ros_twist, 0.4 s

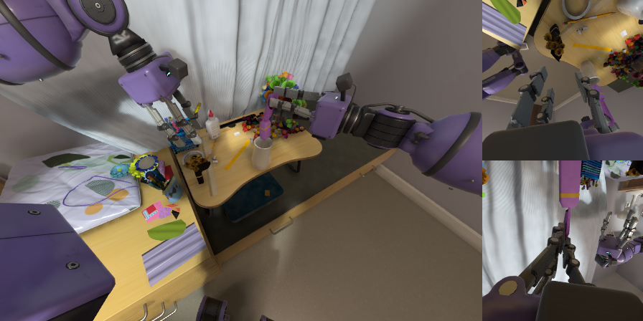R 624 36 997, 32 94 -10, -93 33 17, 4. L 489 236 964, 5 -34 -94, 100 10 2, 54. Camera 205 21 1245, 61 17 -77, 27 -96 0

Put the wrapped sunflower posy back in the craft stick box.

right_twist: {linear: {x: 0.000, y: 0.000, z: 0.000}, angular: {x: 0.00, y: 0.00, z: 0.00}}
right_gripper: {position: 0.000}
left_twist: {linear: {x: -0.021, y: 0.040, z: -0.055}, angular: {x: 0.68, y: 0.05, z: 0.02}}
left_gripper: {position: 0.054}
